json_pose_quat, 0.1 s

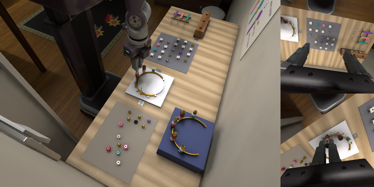R 311 -147 880, -1 0 -100, 34 94 0, 13. L 345 137 1062, 0 0 -100, 0 100 0, 94. Base. Camera 518 -566 1398, -22 49 -84, 90 44 3
{"right": {"position": [0.311, -0.147, 0.880], "rotation": [0.004, -0.173, -0.985, 0.002], "gripper": 0.013}, "left": {"position": [0.345, 0.137, 1.062], "rotation": [0.001, 0.000, -1.000, 0.002], "gripper": 0.094}, "base": [0.000, 0.000, 0.000]}

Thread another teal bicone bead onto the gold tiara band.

{"right": {"position": [0.310, -0.147, 0.876], "gripper": 0.009}, "base": [0.000, 0.000, 0.001]}
